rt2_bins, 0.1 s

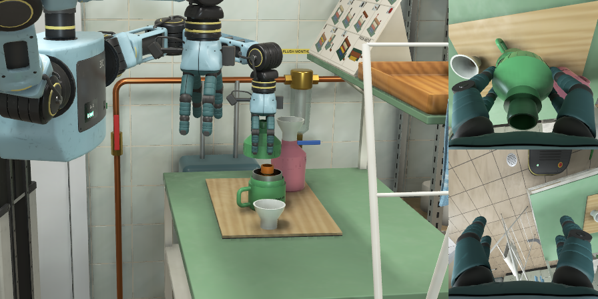R 392 -280 361, 0 0 -100, 0 100 0, 112, tips 19 -66 131, 19 66 131, -19 66 131, -19 -66 131. L 451 328 167, 0 1 -100, -10 99 1, 77, tips 19 46 131, 19 -47 131, -19 -48 131, -19 47 131. Base. Camera 578 -1491 632, -12 96 -26, 99 13 2

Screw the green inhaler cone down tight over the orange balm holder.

0 128 128 128 128 128 128 0 128 128 128 128 128 128 128 128 128 128 128 128 130 125 124 128 128 132 113 128 128 128 128 128 128 128 128 128 128 128 128 128 128 128
